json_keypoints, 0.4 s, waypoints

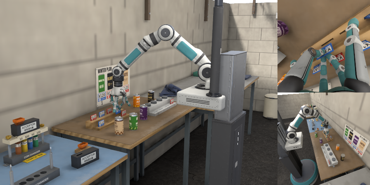R 598 227 90, 1 0 -100, 100 9 1, 2, tips 0 -8 146, 97 -31 142, 6 7 148, -6 7 147, -96 -31 143. Base. Camera -679 1888 656, 54 -81 -21, -83 -56 0
{"arm": {"points": [597.6, 226.6, 210.4, 587.4, 225.9, 90.3, 609.3, 227.8, 90.4], "thumb": [0.0, -7.8, 145.5], "index": [96.7, -31.3, 142.1], "middle": [6.1, 7.4, 147.8], "ring": [-6.0, 7.4, 147.4], "little": [-95.7, -31.1, 142.7]}, "base": [0.0, 0.0, 0.000]}

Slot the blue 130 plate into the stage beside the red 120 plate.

{"arm": {"points": [553.2, 102.3, 284.5, 550.7, 98.3, 164.2, 570.6, 99.7, 165.4], "thumb": [0.0, 3.7, 138.7], "index": [100.4, -32.4, 139.4], "middle": [-2.9, -4.0, 138.8], "ring": [2.4, -3.1, 139.3], "little": [-100.8, -32.3, 138.8]}}
